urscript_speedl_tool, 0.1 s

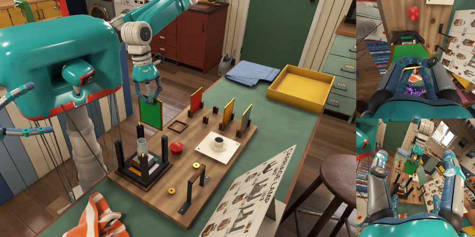R -340 354 499, 71 7 70, 66 26 -70, 126, tips 0 -73 123, 72 0 123, 0 72 123, -72 0 123. L -83 457 712, 16 98 -12, 97 -13 19, 3, tips 0 7 122, 7 0 123, 0 -9 122, -9 0 122. Camera 1628, 1 60 80, 100 -2 0

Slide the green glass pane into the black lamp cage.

speedl(in_tool([0.000, 0.000, 0.000, 0.00, 0.00, 0.00]), a=5) # right
rq_move(0) # right
set_thumb([0.000, 0.000, 0.000]) # right
set_index([0.000, 0.000, 0.000]) # right
set_middle([0.000, 0.000, 0.000]) # right
set_ring([0.000, 0.000, 0.000]) # right
speedl(in_tool([0.000, -0.008, 0.070, 0.00, 0.00, 0.00]), a=5) # left
rq_move(255) # left
set_thumb([0.000, 0.000, 0.000]) # left
set_index([0.000, 0.000, 0.000]) # left
set_middle([0.000, 0.000, 0.000]) # left
set_ring([0.000, 0.000, 0.000]) # left
